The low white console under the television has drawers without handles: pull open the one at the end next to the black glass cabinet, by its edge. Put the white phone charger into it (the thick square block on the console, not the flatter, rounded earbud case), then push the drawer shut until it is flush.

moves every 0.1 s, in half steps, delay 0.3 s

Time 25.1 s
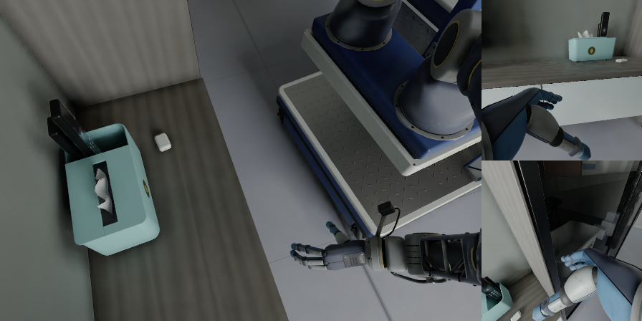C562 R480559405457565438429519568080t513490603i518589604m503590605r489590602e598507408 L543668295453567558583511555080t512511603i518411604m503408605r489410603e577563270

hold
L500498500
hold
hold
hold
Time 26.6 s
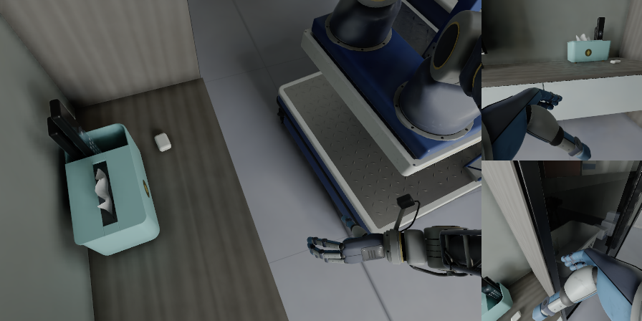C562 R480559405457565438429519568080t513490603i518589604m503590605r489590602e598508408 L547667296453567558583510555080t512510603i518411604m504410605r489410603e579562270

done
